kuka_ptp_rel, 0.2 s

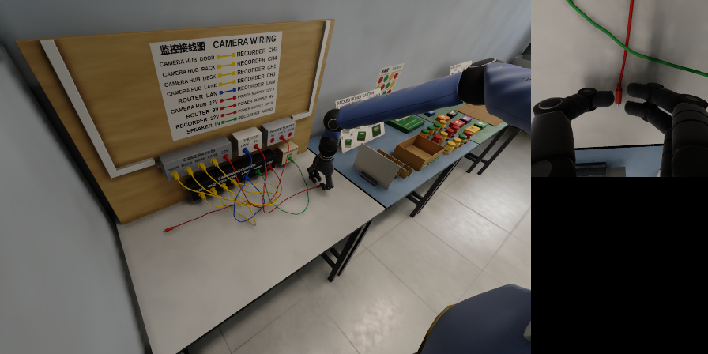R joints 75 63 -108 87 -60 -12 128, 685 -614 23, 2 -11 -99, 97 -23 4, 15, tips 0 -19 156, 15 19 158, -15 19 158. Torso joints 889. Base. Camera 288 185 822, 51 -53 -68, -68 -73 6

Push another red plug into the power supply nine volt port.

PTP_REL {A1 -1.15, A2 -0.52, A3 0.06, A4 -1.02, A5 1.22, A6 0.04, A7 -0.60}
GRIP(12.2)
SET_middle({middle_x 0.0, middle_y -1.1, middle_z 0.0})
